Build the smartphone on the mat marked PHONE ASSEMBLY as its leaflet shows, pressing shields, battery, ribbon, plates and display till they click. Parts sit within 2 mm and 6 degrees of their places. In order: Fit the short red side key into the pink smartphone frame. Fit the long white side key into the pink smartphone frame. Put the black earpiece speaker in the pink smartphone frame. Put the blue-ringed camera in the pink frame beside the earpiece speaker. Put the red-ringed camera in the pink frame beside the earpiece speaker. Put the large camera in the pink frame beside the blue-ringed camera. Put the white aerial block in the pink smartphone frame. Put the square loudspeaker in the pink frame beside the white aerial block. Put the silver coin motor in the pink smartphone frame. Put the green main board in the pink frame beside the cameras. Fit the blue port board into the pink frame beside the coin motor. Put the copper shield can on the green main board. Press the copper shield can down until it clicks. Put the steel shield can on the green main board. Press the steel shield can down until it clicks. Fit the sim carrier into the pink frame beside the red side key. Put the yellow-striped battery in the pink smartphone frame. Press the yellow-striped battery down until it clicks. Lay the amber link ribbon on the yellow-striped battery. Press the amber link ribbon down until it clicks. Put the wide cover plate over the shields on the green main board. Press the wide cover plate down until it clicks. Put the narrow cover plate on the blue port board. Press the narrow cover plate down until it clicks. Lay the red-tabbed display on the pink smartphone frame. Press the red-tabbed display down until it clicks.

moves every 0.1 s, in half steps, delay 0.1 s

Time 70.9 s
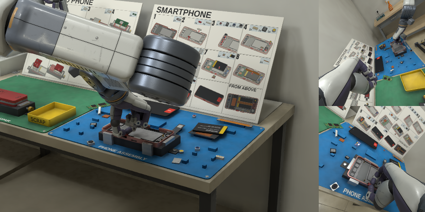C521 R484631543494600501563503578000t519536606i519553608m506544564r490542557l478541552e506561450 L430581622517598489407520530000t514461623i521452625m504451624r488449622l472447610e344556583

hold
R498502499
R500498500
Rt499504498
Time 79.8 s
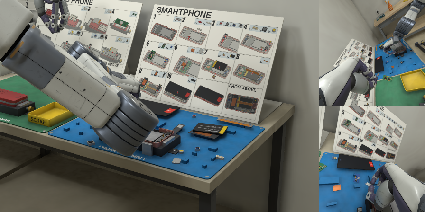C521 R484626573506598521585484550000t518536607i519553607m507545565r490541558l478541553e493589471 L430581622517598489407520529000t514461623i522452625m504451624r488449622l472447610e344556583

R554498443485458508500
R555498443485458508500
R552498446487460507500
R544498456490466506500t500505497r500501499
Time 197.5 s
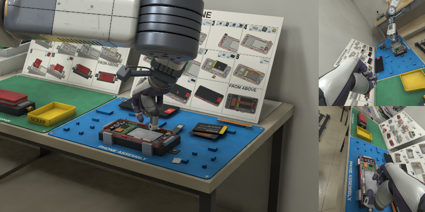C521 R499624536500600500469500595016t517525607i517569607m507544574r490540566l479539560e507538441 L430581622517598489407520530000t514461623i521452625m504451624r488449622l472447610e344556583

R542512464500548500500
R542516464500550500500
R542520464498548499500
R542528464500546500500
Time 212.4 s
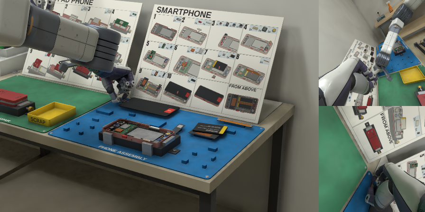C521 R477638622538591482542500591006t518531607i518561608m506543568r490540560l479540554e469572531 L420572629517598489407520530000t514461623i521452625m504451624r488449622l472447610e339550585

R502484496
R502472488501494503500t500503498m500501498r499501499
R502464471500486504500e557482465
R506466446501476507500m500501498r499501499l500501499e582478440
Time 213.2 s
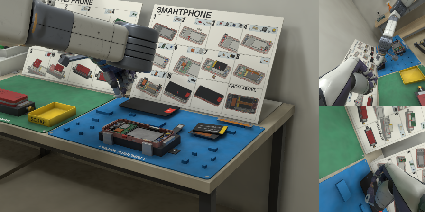C521 R479628603536593494513501599007t518531607i518561608m506545564r490542558l478542552e494567508 L420572629517598489407520530000t514461623i521452625m504451624r488449622l472447610e339550585

R508490413499460506500e558474400
R507492415500460504500e548468406
R507494415502462505500
R507496415502462505500
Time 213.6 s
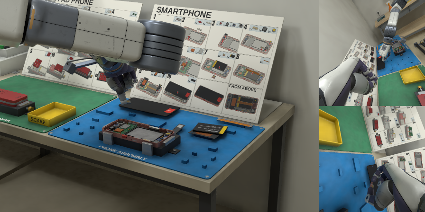C521 R481626583532594507480500598007t518531607i518561608m506545564r490542558l478542552e505560487 L420572629517598489407520530000t514461623i521452625m504451624r488449622l472447610e339550585

R508498413501460503500
R509498416502460501500 Li501498500
R509498416503460499500
R508500413503460499500
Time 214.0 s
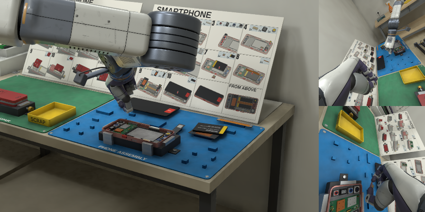C521 R482625565529594518453498588007t518531607i518561608m506545564r490542558l478542552e509552467 L420572629517598489407520530000t514461623i522452625m504451624r488449622l472447610e339550585

R507500415503460499500
R509500416502460496500
R509500416503460495500
R509500416506462494500
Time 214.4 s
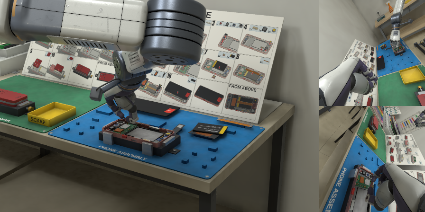C521 R484625547526592528429499570007t518531607i518561608m506545564r490542558l478542552e509544450 L420572629517598489407520529000t514461623i522452625m504451624r488449622l472447610e339550585

R509502421506464494500
R507502436503470495500
R505504453502476496500
R503518474501486498500
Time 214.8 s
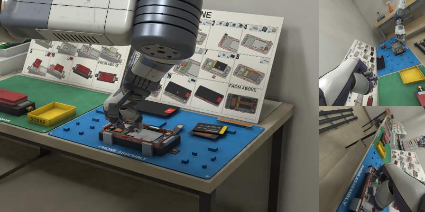C521 R485625536523591535417499556007t518531607i518561608m506545564r490542558l478542552e506538439 L420572628517598489407520530000t514461623i522452625m504451624r488449622l472447610e339550585

R502532492
R502534501
R502528501
R500516500 Li500498500
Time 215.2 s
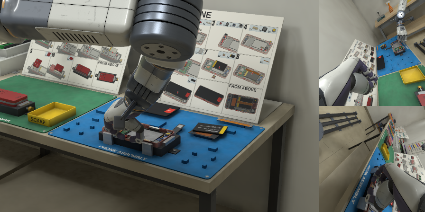C521 R485631535522591536416500554007t518531607i518561608m506545564r490542558l478542552e507540441 L420572629517598489407520530000t514461623i522452625m504451624r488449622l472447610e339550585

hold
hold
hold
R500502500500508496500
R500502500502514492500
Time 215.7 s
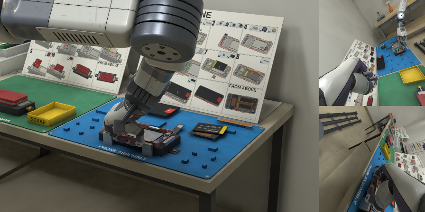C521 R485632535523591535416500555007t518531607i518561608m506545564r490542558l478542552e507540441 L420572629517598489407520530000t514461623i522452625m504451624r488449622l472447610e339550585

R499500502503510495500
R501498503
R503498504
R503500504
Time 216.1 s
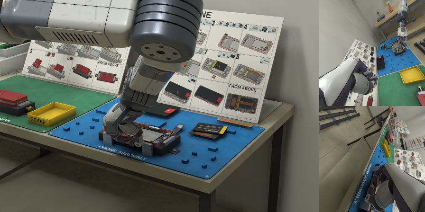C521 R486632535528589535420502560007t518531607i518561608m506545564r490542558l478542552e507540441 L420572629517598489407520530000t514461623i522452625m504451624r488449622l472447610e339550585

R503500504
R503500504
R503500504
R503500504
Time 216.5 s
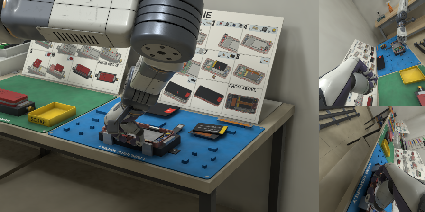C521 R486632536528589535420502560007t518531607i518561608m506545564r490542558l478542552e507540442 L420572629517598489407520530000t514461623i522452625m504451624r488449622l472447610e339550585

R502500505
R502500505
R503500504
R503500504
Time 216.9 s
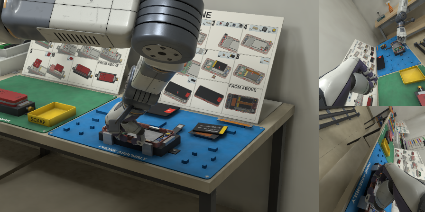C521 R487632537528589535420502560007t518531607i518561608m506545564r490542558l478542552e507541442 L420572629517598489407520530000t514461623i522452625m504451624r488449622l472447610e339550585

R503500504
R503500504
R503500504
R503500504
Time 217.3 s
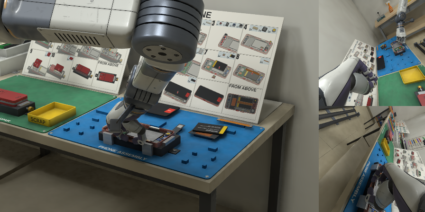C521 R487632538528589535420502560007t518531607i518561608m506545564r490542558l478542552e507541443 L420572629517598489407520530000t514461623i522452625m504451624r488449622l472447610e339550585

hold
hold
hold
Rt500501499i500498499
Rt500501500i500499500
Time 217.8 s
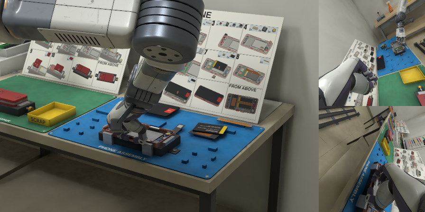C521 R487632538528589535420502560007t518531607i518561608m506545564r490542558l478542552e507541443 L420572629517598489407520530000t514461623i522452625m504451624r488449622l472447610e339550585

Rt500498500i500502500
R499500497t500496501i500503500
R499500493t500497500i500504500m500500501r500500501l500500501
R496502491t500500499m500499505r500500502
